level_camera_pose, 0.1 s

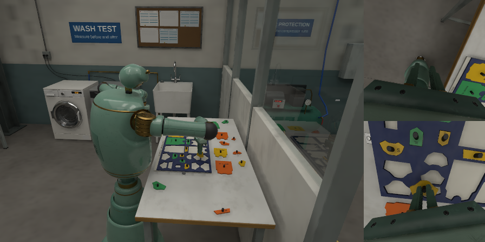R 127 765 1293, 1 100 0, -29 0 96, 11. L -315 702 1709, -1 100 1, 100 1 -7, 26. Base. Camera 827, 0 39 92, 100 -1 0
R532691573501600500471500596011 L421676677499600501600501493026 B500500500

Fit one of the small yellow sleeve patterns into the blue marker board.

R528696579500600500473500596000 L421675677
